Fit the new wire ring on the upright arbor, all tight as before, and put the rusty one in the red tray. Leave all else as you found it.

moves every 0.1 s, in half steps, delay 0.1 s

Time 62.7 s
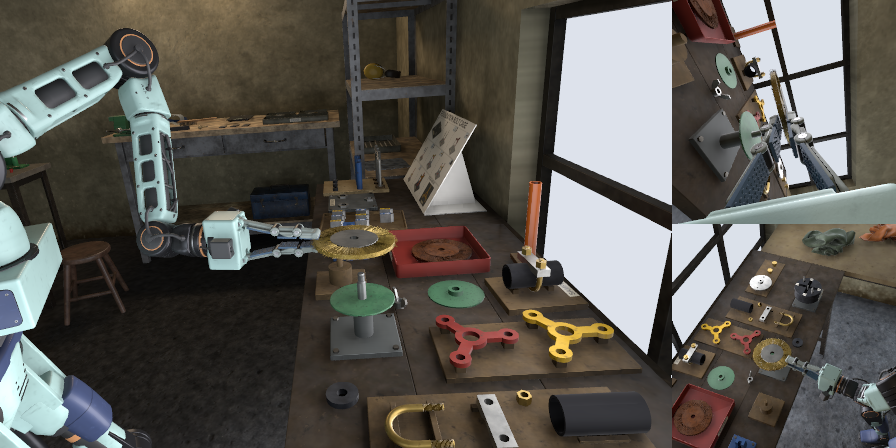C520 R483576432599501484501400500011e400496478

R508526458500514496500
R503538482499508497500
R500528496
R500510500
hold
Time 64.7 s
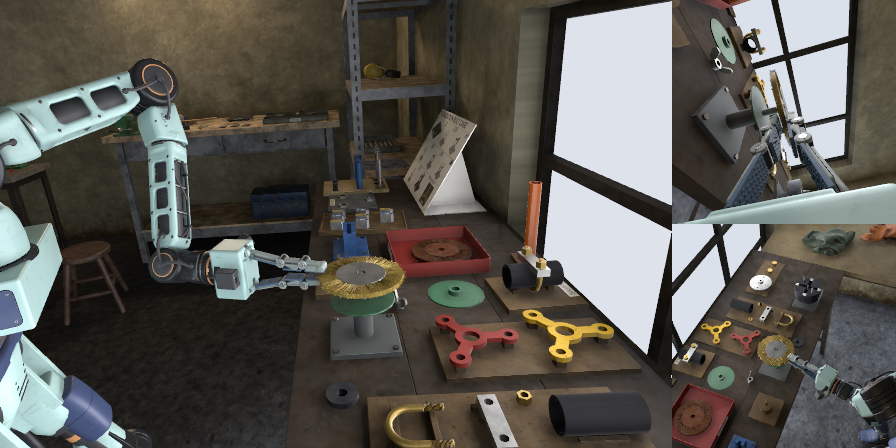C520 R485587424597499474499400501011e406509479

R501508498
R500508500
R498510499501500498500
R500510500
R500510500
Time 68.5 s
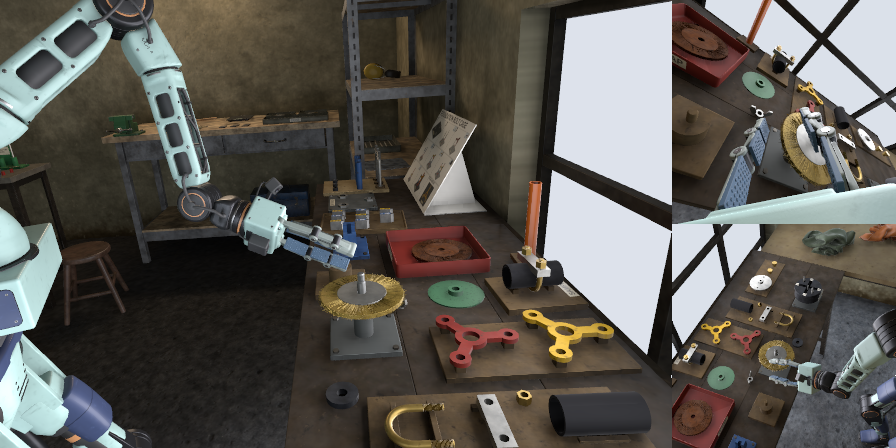C520 R497587441590541487523429434052e412474455

R562502518531506514500
R569504522530506516500
R574506525530508516500e527500463
R578508526530508516500e532510467
R582514528532508517500e539520466
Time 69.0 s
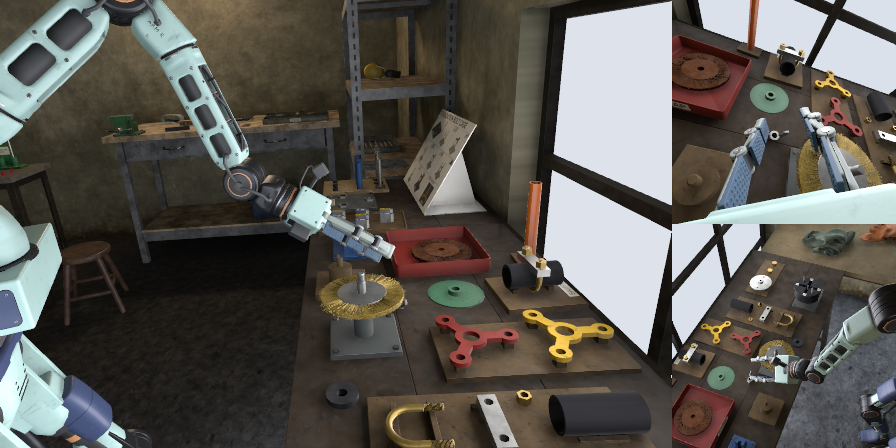C520 R515588446583555495526454415052e418471443

R586522521529508518500
R588530517529510518500
R587540513529510518500
R586544506528510517500
R574542503525508514500
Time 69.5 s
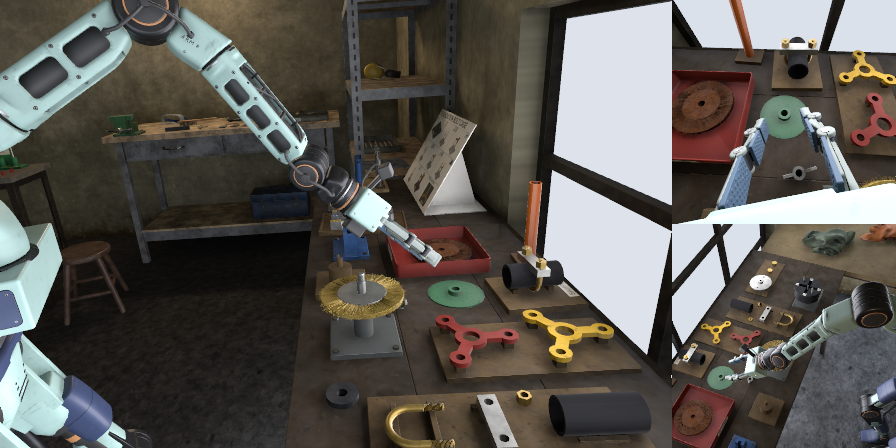C520 R539594452573568505522484404052e431481435

R557534503520506510500
R532520502513504505500
hold
hold
hold
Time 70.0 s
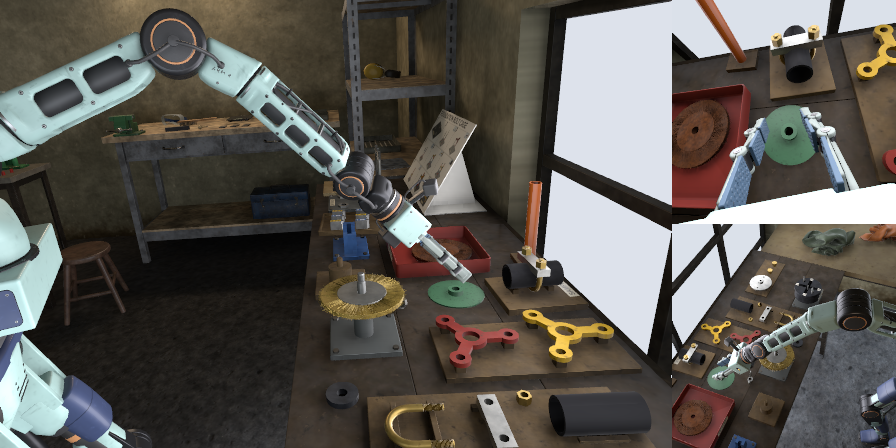C520 R551601453567573512518500402052e439493431

R500524500
R501544498
R501548498
R502532501
R500516500
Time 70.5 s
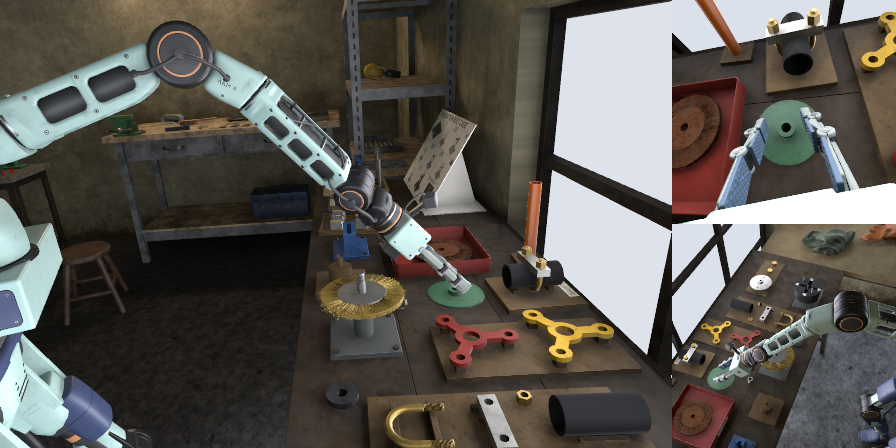C520 R551608452567573512518500402052e442498429

hold
hold
R499500502500500500460
hold
hold
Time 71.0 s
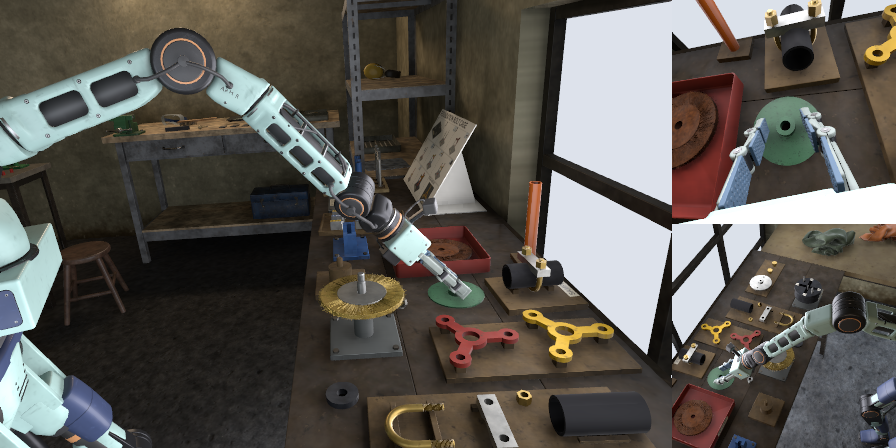C520 R551610452568573512518500402052e443499429

hold
hold
hold
hold
hold
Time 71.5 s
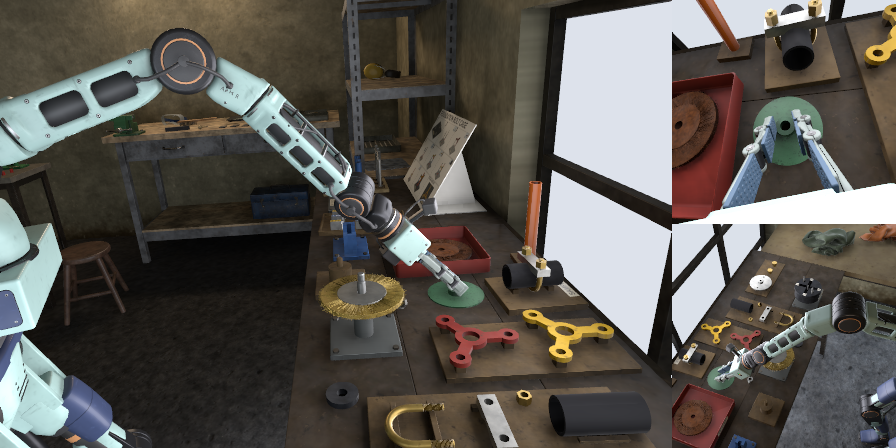C520 R551610453568573512518500402027e442499429

hold
hold
R498476499
R495450496499498502500
R482424486499496502500
R463420475499494504500
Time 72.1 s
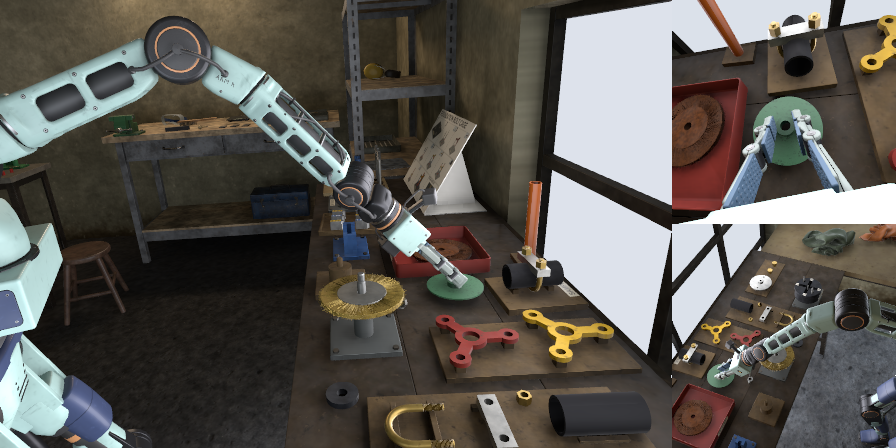C520 R550604452567573513519500402027e441495429

R447424464499494504500
R438430461499492504500
R436436456499492504500
R435436453499492504500
R430440453499492504500
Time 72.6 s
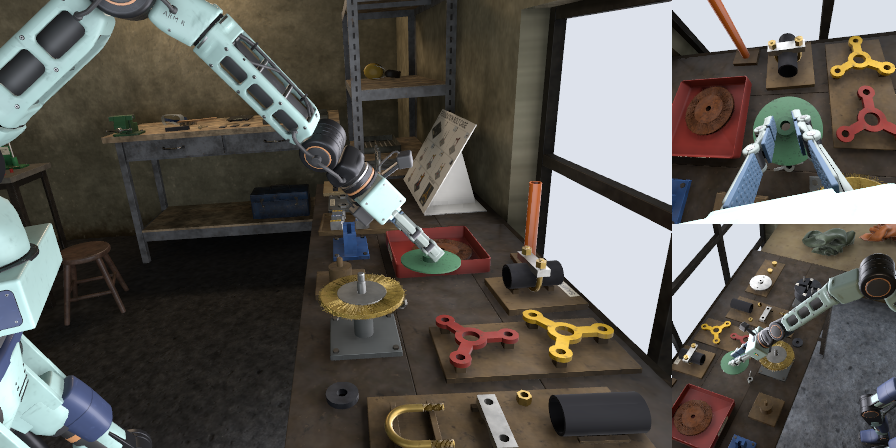C520 R535585442564575516525499403027e431473416

R429446451499492504500
R427454446500492504500
R426462443500492504500
R423468444499492504500
R428476448499492504500
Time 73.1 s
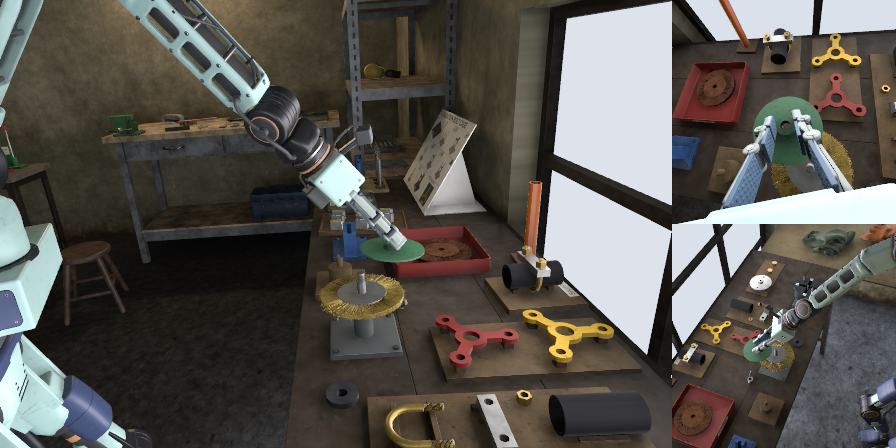C520 R515572427560577520532499405027e416457398

R441494458501492503500
R456512465501494503500
R472528478501496503500
R486536492499496502500
R496526499
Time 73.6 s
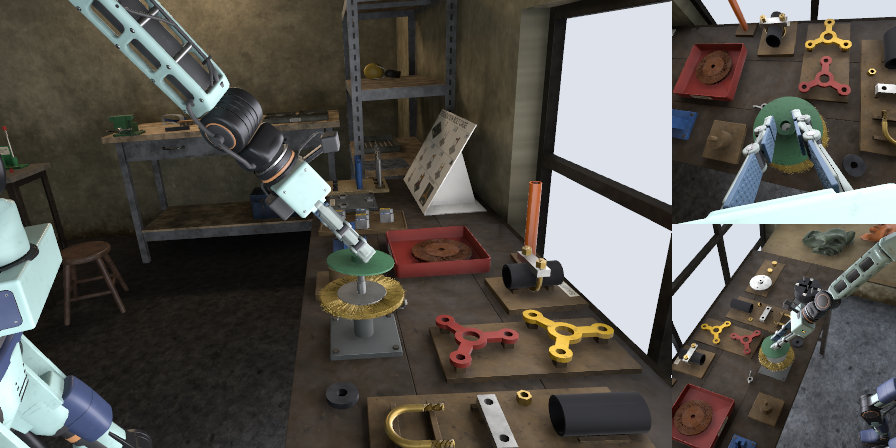C520 R503575419557579523537500407027e408454383

hold
hold
hold
R500500500
hold
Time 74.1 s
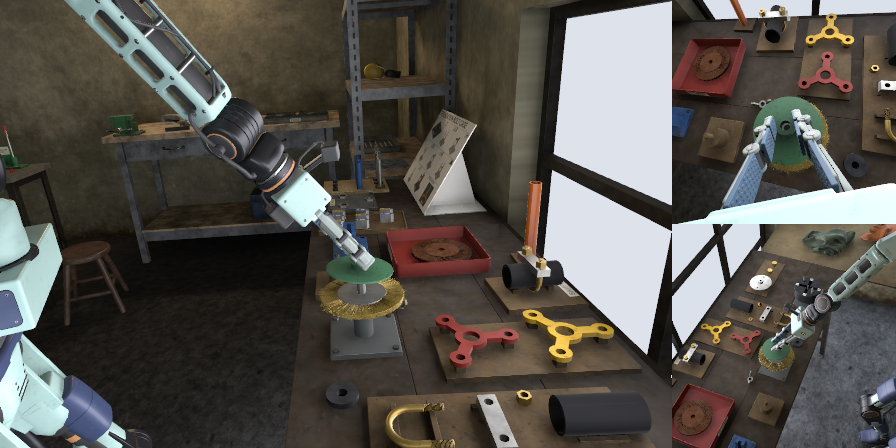C520 R503577419557579523538499407027e410456381

R498502499
R498506499
R500508500
R500510500
R500510500
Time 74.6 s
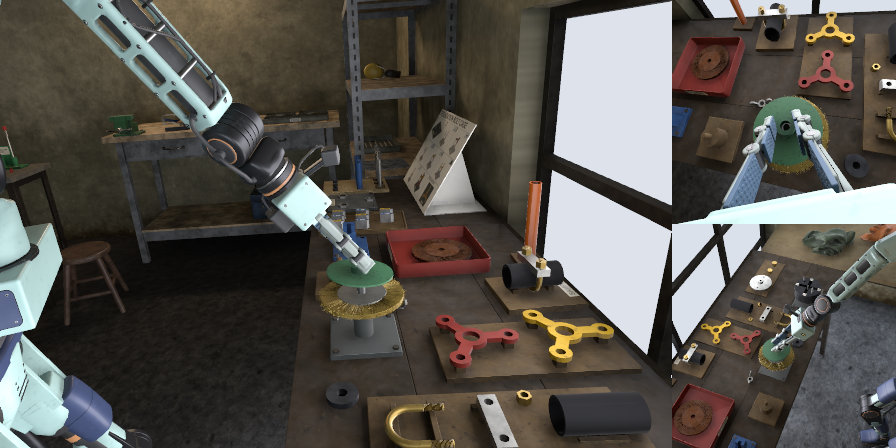C520 R503579419557579523538499408027e411457380

R498510499
R499508497
R500508500
R500510500
R500510500
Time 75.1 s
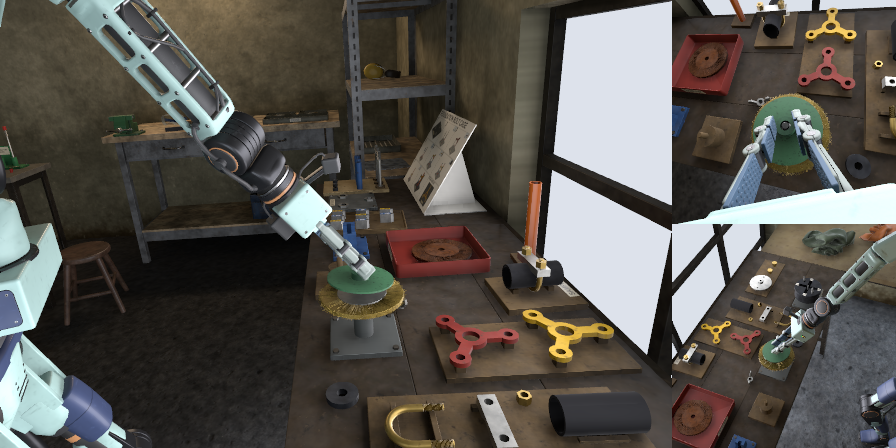C520 R503582419557579523538499408027e413458379

R498510499
R498510499
R498510499
R498508499
R498510499
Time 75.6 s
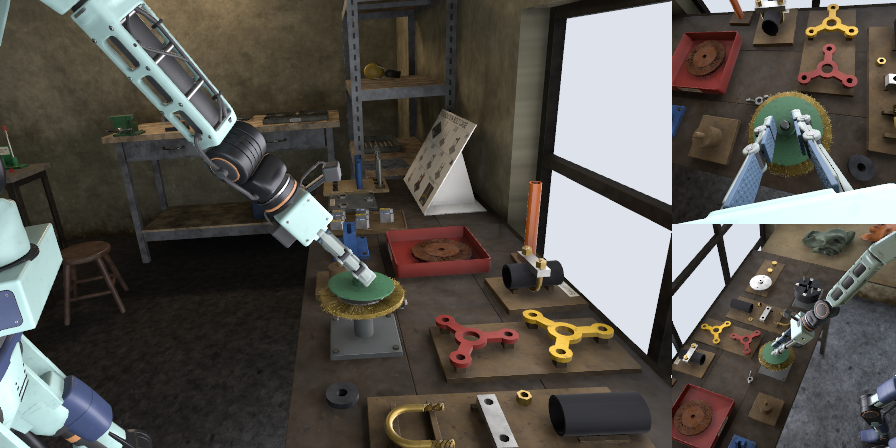C520 R503585419557579523538499407027e415461377

R498510499
R498510499500500500523
hold
hold
hold
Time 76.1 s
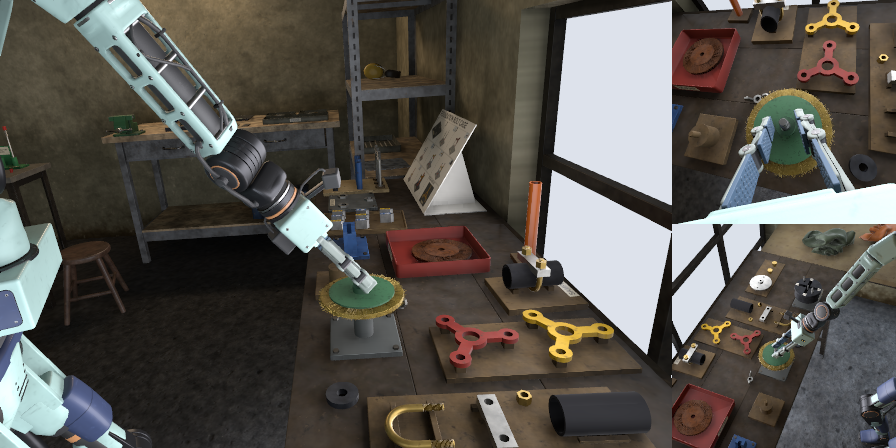C520 R503587418557579523538499407041e416463375

hold
hold
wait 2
R500472500
R501444498500500500522
R497436492500502500500
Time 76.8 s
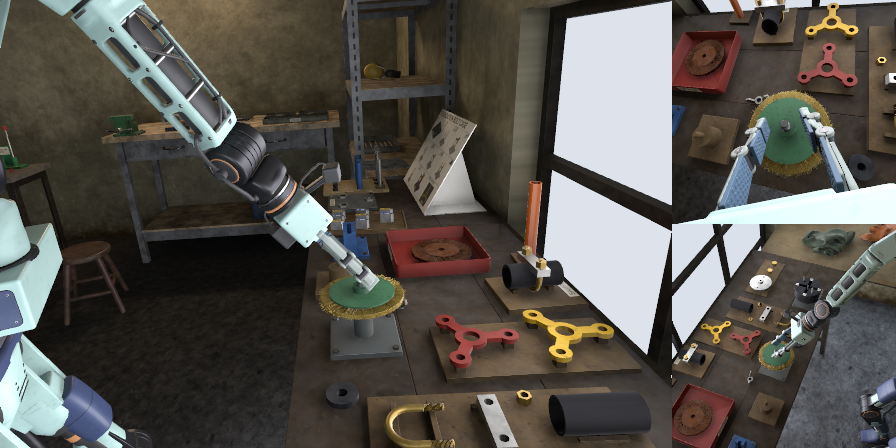C520 R503583418557579523538499407050e415461376

R495448481501506503500
R489474451501510503500
R482498424500512500500
R480520408500514500500
R480534404501516503500
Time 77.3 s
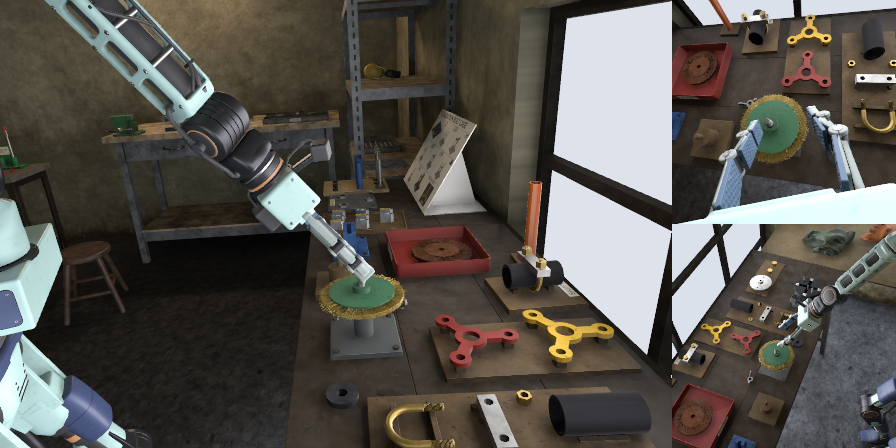C520 R499575406558579519531500405072e404453377

R481546405501514503500
R479560410500514500500e504538431
R481574433498514499500e520548439
R484586457497512501500e533558448
R487586478499512502500e539558460
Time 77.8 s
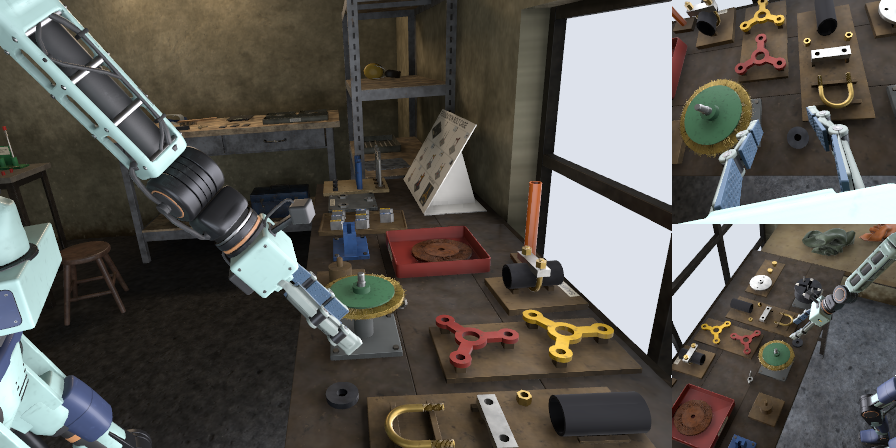C520 R494591384559580511518500402072e404462359

R488570491500510500500
R494538500
hold
R500500500
hold
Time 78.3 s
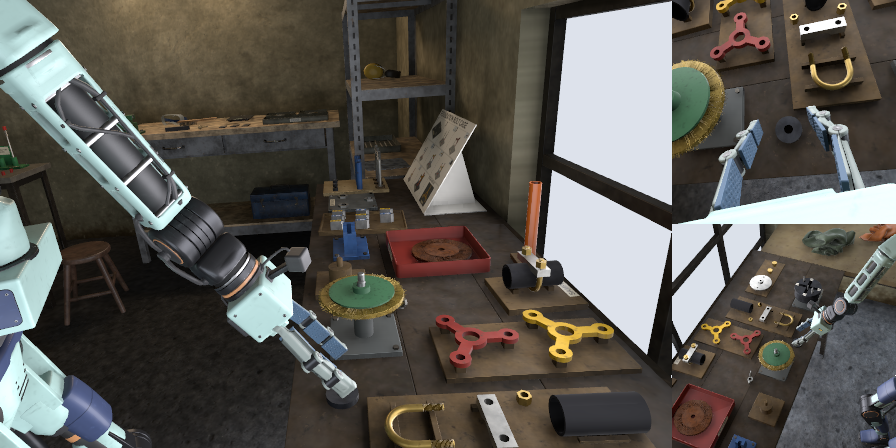C520 R492603382560580508513500401072e411473352

R500504500
R500522500
R500538500
R500542500
R501532498
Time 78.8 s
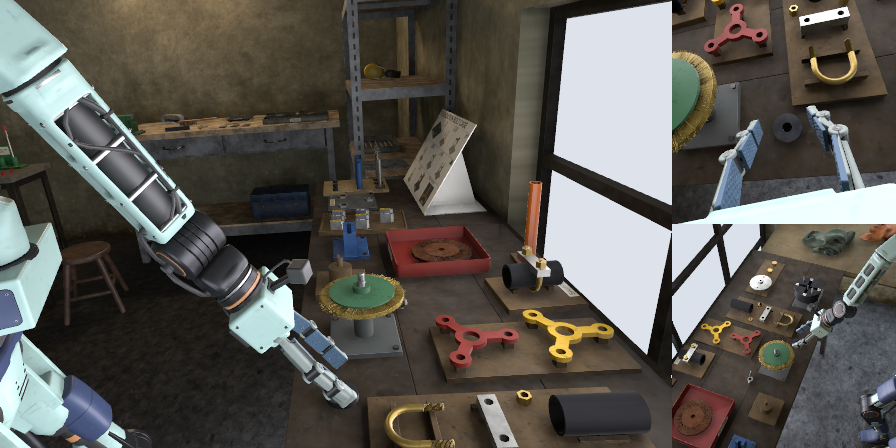C520 R492609382560580508513500401072e413477350

R500516500
hold
hold
R500500500499500502460
R500500500499500502460
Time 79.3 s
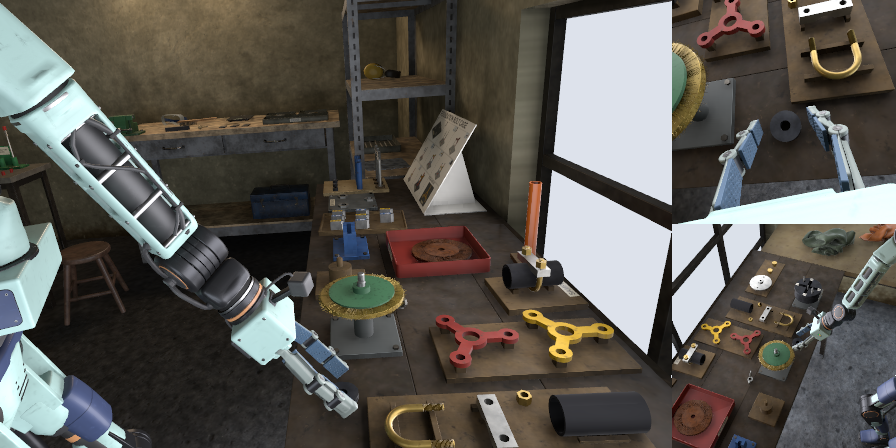C520 R492612382560580508513500401072e415481348

R500500500500502500460
R500500500500502500469
R500500500500500500500
hold
hold
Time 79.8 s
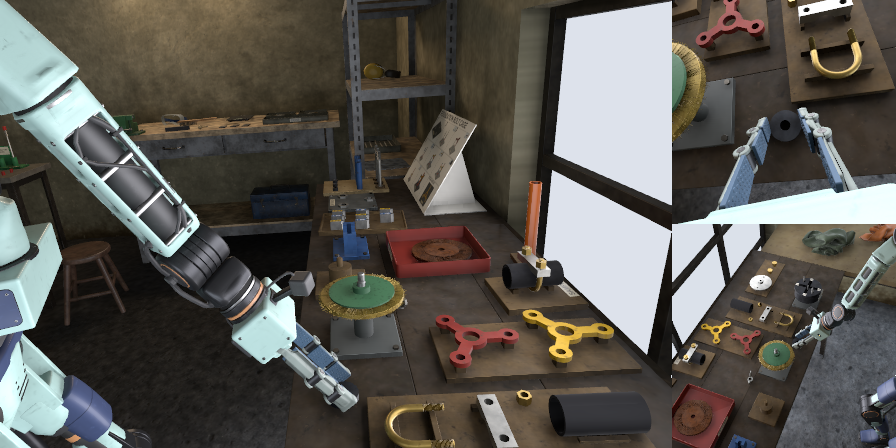C520 R492612382559580507512500401046e415481349

hold
R500474500
R501444503500498500500
R505416510499494497500
R511404521499490497500
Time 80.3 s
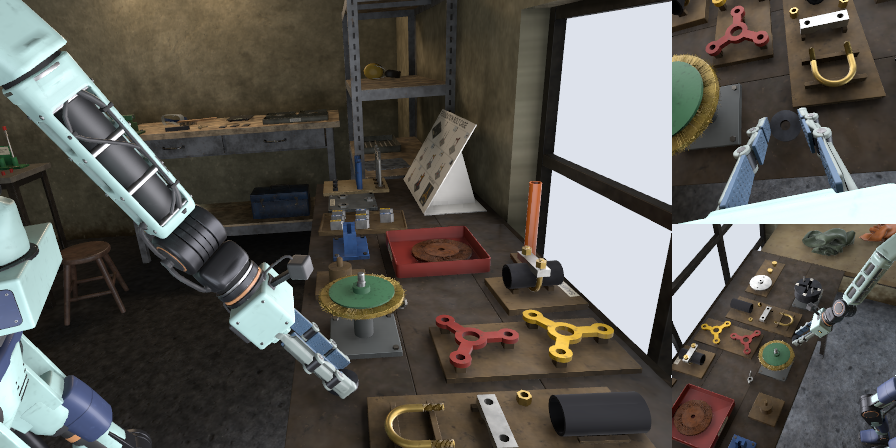C520 R493604382559580508513500401045e413476351

R518402537501488498500
R524412554500488500500
R530424567498488499500
R531432581501486498500
R525444589501486498500
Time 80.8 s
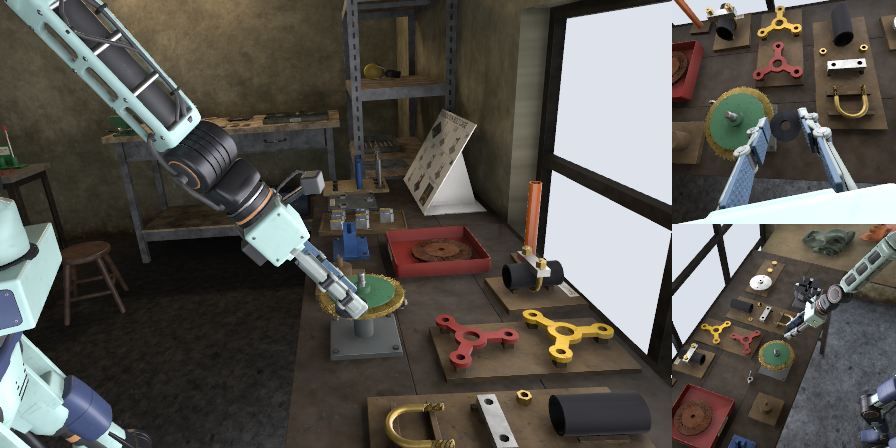C520 R499580396559580514524499403045e405457368

R521454590501484498500
R513476582501486498500
R508498568500488500500
R505522543500490500500
R501536520
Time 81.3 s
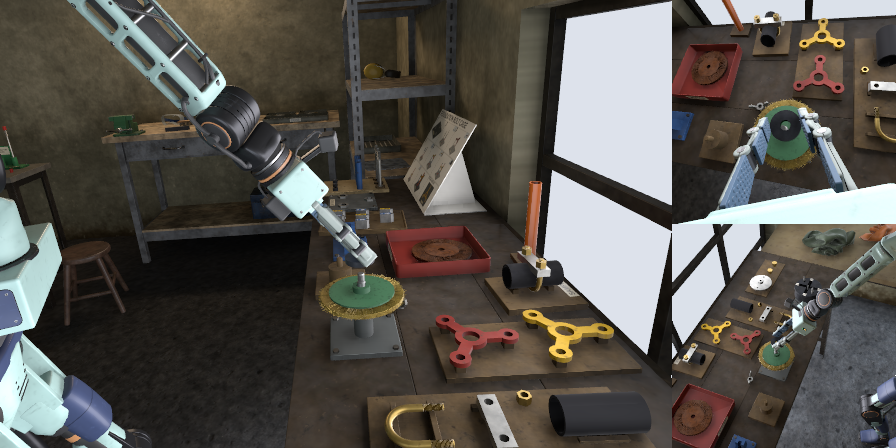C520 R503574417557579521536499407045e406453383

R500526504503498499500
R500510500
hold
hold
hold
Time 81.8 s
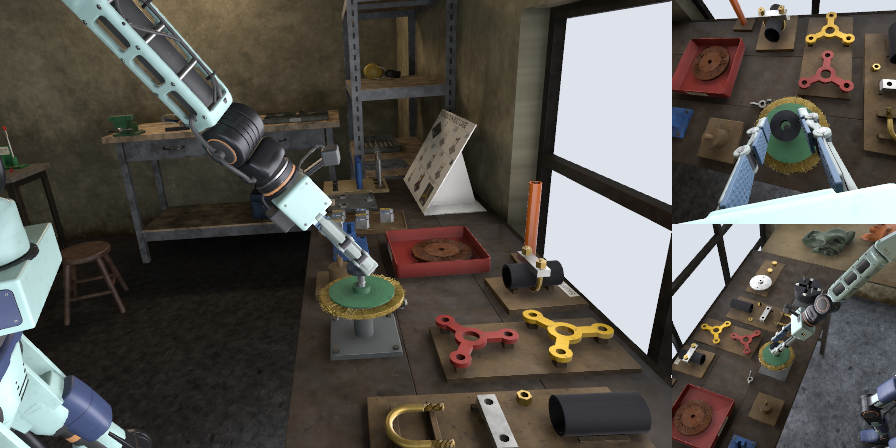C520 R503578419557579523538500407045e411457379

R498500499
R498502499
R500506500
R500510500
R500510500
R500510500
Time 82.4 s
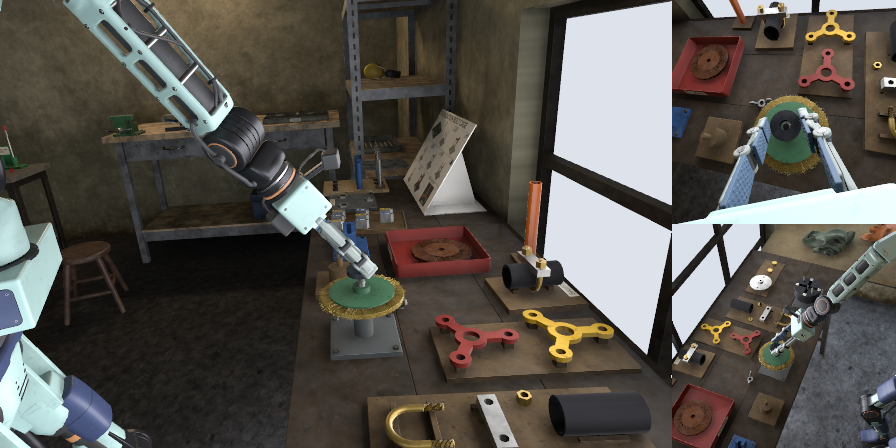C520 R503580419557579523538500407045e412457379

R500510500
R500512500
R500510500
R500510500
R498510499
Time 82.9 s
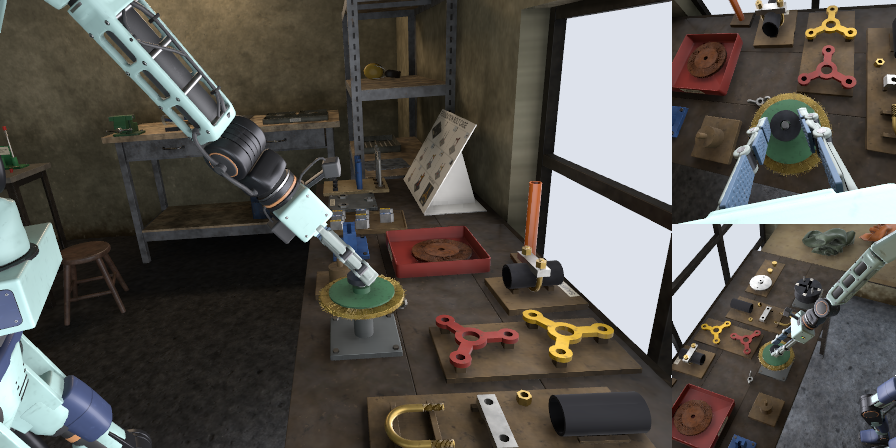C520 R503583418557579523538500407045e414460377

R500510500
R500510500
R500510500500500500522
R500506500
hold
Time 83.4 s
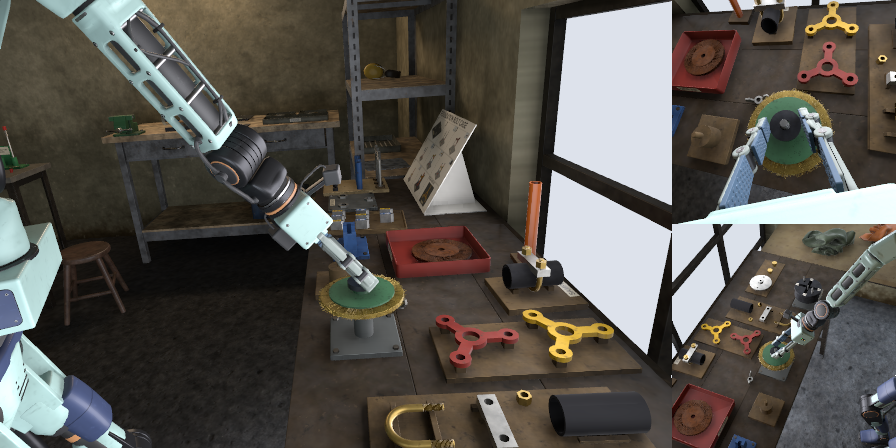C520 R503586418557579523538500407051e415462376

hold
hold
hold
R500474500
R499450502497496501474
R500448504493486502500
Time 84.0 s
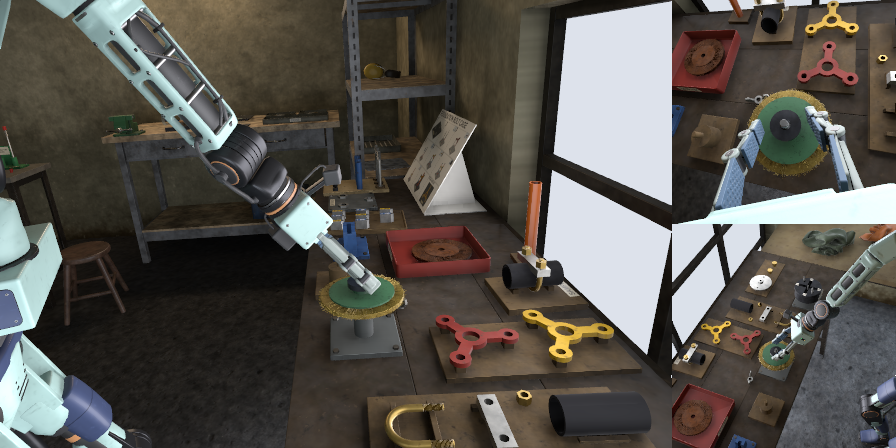C520 R503584418557579523538500407067e414461376

R505466509488474504500
R512478513485468505500
R514488520485468505500e509500527
R517498524485468505500e520510521
R521504523485468505500e527514524
